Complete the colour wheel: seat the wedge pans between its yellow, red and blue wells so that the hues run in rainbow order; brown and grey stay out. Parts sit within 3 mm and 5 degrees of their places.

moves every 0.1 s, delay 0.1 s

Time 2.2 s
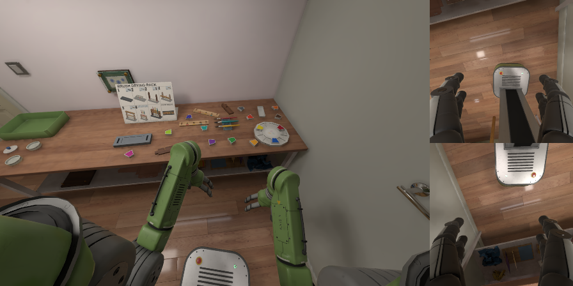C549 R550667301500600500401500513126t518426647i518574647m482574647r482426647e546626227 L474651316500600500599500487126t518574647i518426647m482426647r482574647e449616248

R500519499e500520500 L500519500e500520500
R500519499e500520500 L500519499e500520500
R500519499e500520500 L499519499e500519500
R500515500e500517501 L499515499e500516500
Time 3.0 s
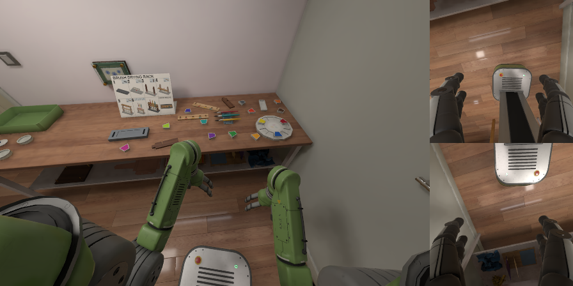C549 R550666301500600500401500513126t518426647i518574647m482574647r482426647e546626228 L474650316500600500599500487126t518574647i518426647m482426647r482574647e449615248

hold
R503496506502500500500t500501500i500499500m500499500r500501500 L494502506500497500500t500499500i500501500m500501500r500499500
R507493514504499499500t500507500i500494500m500494500r500506500 L486506513499494500500t500493500i500507500m500507500r500493500
R513490525505499499500t500512500i500488500m500488500r500512500 L476510523498490500500t500488500i500512500m500512500r500488500
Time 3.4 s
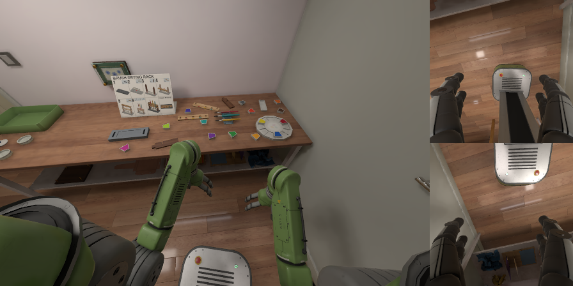C549 R551666301500600500401500513126t518426647i518574647m482574647r482426647e546627228 L474651316500600500599500488126t518574647i518426647m482426647r482574647e449616249

R518487535507499499500t500511500i500489500m500489500r500511500 L468513531497486501500t500489500i500512500m500512500r500488500
R522488541508499499500t500509499i500489499m500489499r500511499 L464515535497483501500t500491500i500511500m500511500r500489500
R523492542508499499500t500506500i500489500m500489500r500511500 L464514534498483500500t500494500i500511500m500511500r500489500e498503531
R523495542509499499500t500505500i500489500m500489500r500511500e504506518 L471511527498487500500t500495500i500511500m500511500r500489500e496500525
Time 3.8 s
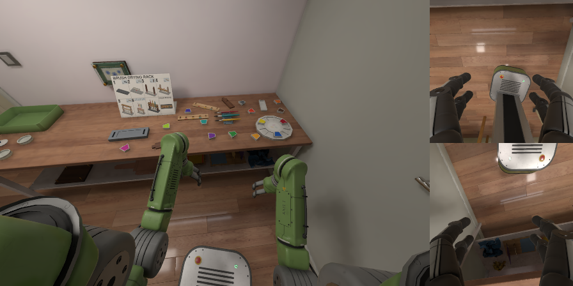C549 R559661317501599510401500511105t518439647i518560647m482560647r482440647e547627239 L460656329500600495600500509105t518561647i518440647m482440647r482560647e450618260

R522496542509499499500t500505500i500488500m500488500r500512500e508503527 L480507517499488500500t500495500i500511500m500511500r500489500e496498517
R522496541509499499500t500507500i500489500m500489500r500511500e505502518 L490502508501474500500t500493500i500511500m500511500r500489500e497502507
R522497540509499499500t500508500i500489500m500489500r500511500e504498510 L497500501501457501500t500492500i500511500m500511500r500489500e498505500
R520498536509499499500t500508500i500495500m500495500r500505500e504495510 L499499499500450501500t500492500i500505500m500505500r500495500e499505497
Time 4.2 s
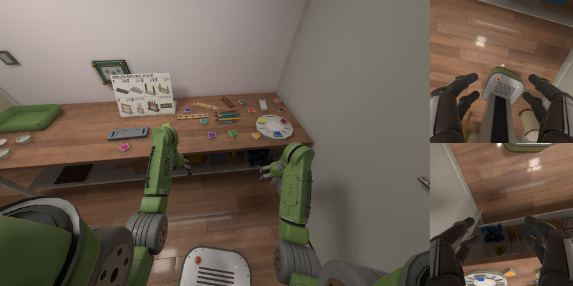C549 R568658333502598521400500510087t518445647i518548647m482548647r482452647e551626252 L452659338503600493596500529088t518555647i518451647m482451647r482549647e449616267

R517498529508499499500t500509500i500495500m500495500r500505500 L500500499500449500500t500491500i500505500m500505500r500495500e499505496
R512499520506499499500t500509500i500496500m500496500r500504500e504501508 L500500499500449500500t500491500i500504500m500504500r500496500e499504495
R507499512505500499500t500499500i500496500m500496500r500504500e501499502 L500499499500449500500t500502500i500502500m500502500r500498500e500503494
R503499505t500510499i500480497m500480497r500520497 L500499499500448501500t500494499i500515498m500515498r500485498e500503494
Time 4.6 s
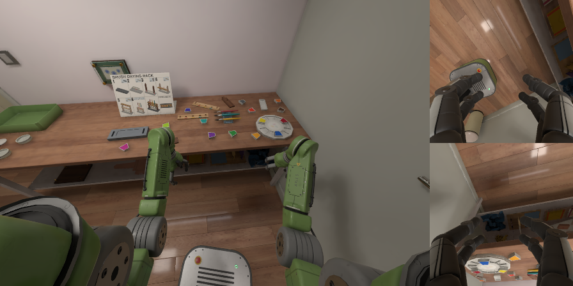C549 R576657349503594533400500508066t518457647i518540647m482540647r482460647e554624259 L451659338507600497541500591067t518543647i518460647m482460647r482540647e448618266

Rt500504500i500499500m500499500r500501500e500500500 L499500499500451500500t500498500i500501500m500501500r500499500e500504495
R500499499501500500500t500511499i500490498m500490498r500510498 L495499505501467497500t500496500
Rt500499500i500509501m500509501r500491501 L490498512502482494500t500498500
L485499517503487491500e493503512
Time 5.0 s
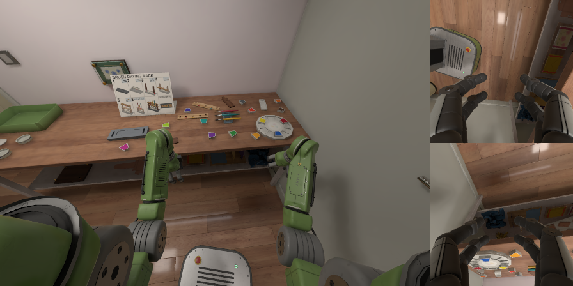C549 R577657351503593536400500508051t518464646i518531646m482531646r482469646e554623259 L450658339509600502476500597059t518540647i518465647m482465647r482535647e448619264

L483498520504487490500
L482497521505486489500
L482497520505487490500
L485498517505488492500
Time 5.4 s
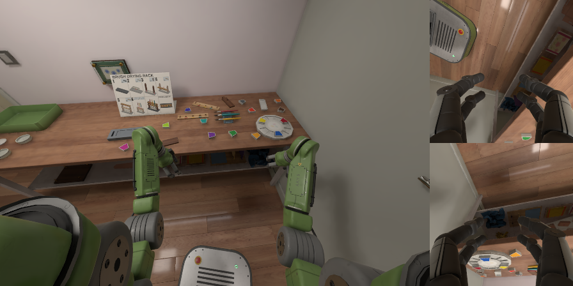C549 R577657351503593536400500508059t518462646i518537647m482537647r482463647e554623258 L444657348522597510456500590060t518538647i518462647m482462647r482538647e444621270

R500500499 L488498514505490494500
L494499507503495496500
L498499502
hold
